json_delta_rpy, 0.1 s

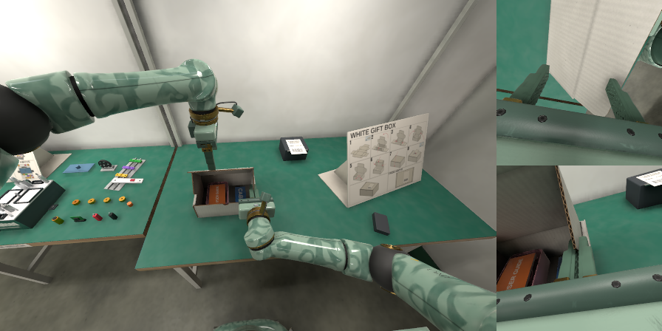R 524 -54 102, 98 0 -19, 0 -100 -1, 2. L 541 71 255, 0 0 -100, -100 -1 0, 82. Base. Camera 151 -7 587, 71 -6 -70, -8 -100 0

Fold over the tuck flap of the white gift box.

{"right": {"grip": 0.03}, "left": {"position": {"x": -4.0, "y": 0.1, "z": -8.1}, "grip": 0.75}}
